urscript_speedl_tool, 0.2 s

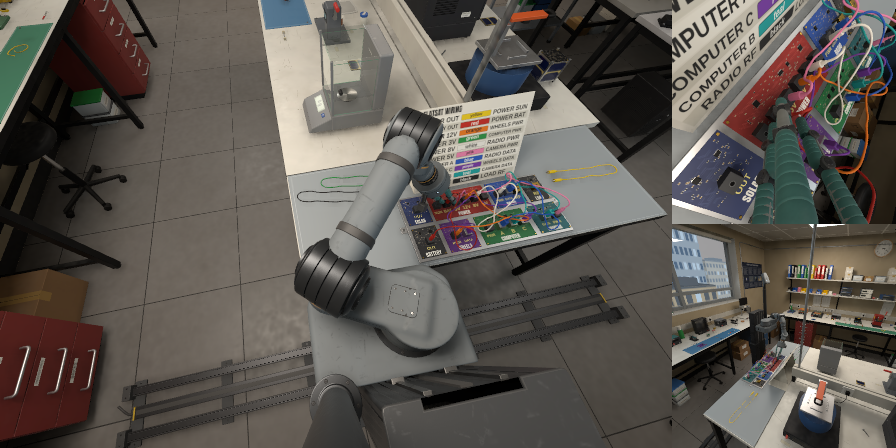R 393 781 513, 62 78 11, 76 -63 18, 33. Base. Camera 1709, 0 89 46, 100 0 0

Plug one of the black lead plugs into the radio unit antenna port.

speedl(in_tool([-0.001, -0.008, -0.081, 0.00, 0.00, 0.00]), a=5)
rq_move(190)
set_base([0.000, 0.000, 0.00])
